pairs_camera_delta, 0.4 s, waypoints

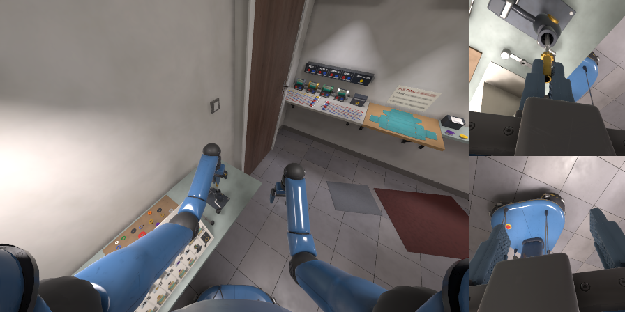R 235 218 798, 0 69 72, 100 2 -2, 94. L -97 134 874, 1 69 72, 97 16 -16, 10. Base. Camera 962, 0 -69 -72

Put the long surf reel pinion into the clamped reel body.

R: position x=+0 y=+0 z=+0 | L: position x=+0 y=+7 z=+7 grip=-4 | base forward=+0 left=+0 turn_left=+0.0
